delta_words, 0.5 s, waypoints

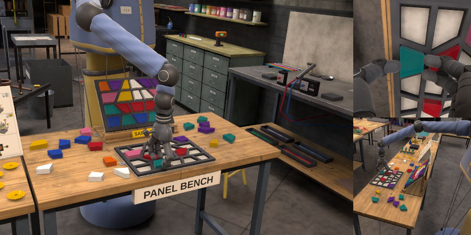R -29 665 1308, -1 100 1, -48 -2 88, 39, tips 0 -32 159, 15 30 160, -15 30 160. Base. Camera 693, 2 34 94, 100 -6 0

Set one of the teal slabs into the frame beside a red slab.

R left 5 up 17 near 3 cw 1 open 8t500496500i500504500m500504500 B500500500
